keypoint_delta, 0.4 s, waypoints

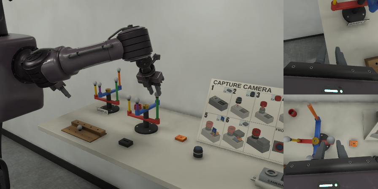R 52 417 1232, 25 86 43, 86 1 -51, 31. L -445 519 1526, 43 85 31, 59 0 -81, 25. Base. Camera 1483, -1 33 94, 100 3 0

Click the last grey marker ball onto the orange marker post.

R433476484505499501504498499 L500500499499499500499499500 B500500500
